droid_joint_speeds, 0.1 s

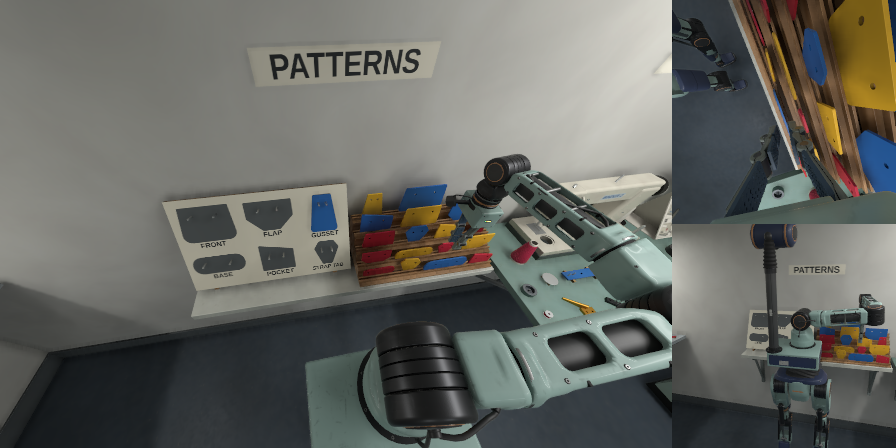R joints 98 84 93 105 -83 90 -77, 374 -348 187, 3 1 -100, 100 -10 3, 17. Torso joints 438. Base. Head -10 48. Camera -2 121 772, 66 -12 -74, -18 -98 0

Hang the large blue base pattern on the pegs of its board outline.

[-0.02, 0.21, -0.23, -0.09, -0.29, -0.16, -0.30, 0.87, -0.005, 0.000, 0.000, 0.00, 0.00, 0.00]
